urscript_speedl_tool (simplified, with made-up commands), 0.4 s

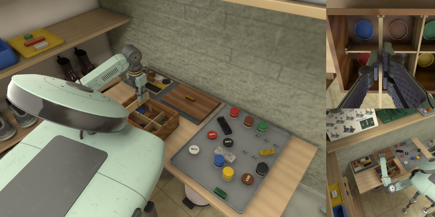R -176 712 847, -1 100 0, 76 1 -65, 4. Base. Camera 864, -6 69 73, 100 8 0

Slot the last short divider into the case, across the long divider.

speedl(in_tool([0.000, 0.000, 0.015, 0.00, 0.00, 0.00]), a=5)
rq_move(255)
set_base([0.000, 0.000, 0.000])
